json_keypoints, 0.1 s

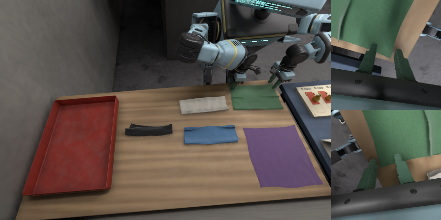R 323 -98 868, 2 0 -100, 99 -15 2, 34. L 339 133 868, 3 0 -100, -100 -7 -3, 34. Base. Camera 878 -507 1597, -51 1 -86, 8 100 -4
{"right": {"points": [320.0, -97.9, 988.3, 296.3, -93.6, 867.8, 349.4, -101.5, 869.0]}, "left": {"points": [335.6, 133.1, 988.4, 312.5, 130.7, 867.6, 366.1, 134.4, 869.2]}, "base": [0.0, 0.0, 0.000]}

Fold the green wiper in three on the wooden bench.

{"right": {"points": [318.7, -97.9, 982.4, 296.0, -93.6, 861.6, 349.1, -101.4, 863.3]}, "left": {"points": [334.9, 132.9, 981.9, 313.0, 130.6, 860.9, 366.6, 134.3, 863.1]}, "base": [0.0, -0.1, 0.000]}
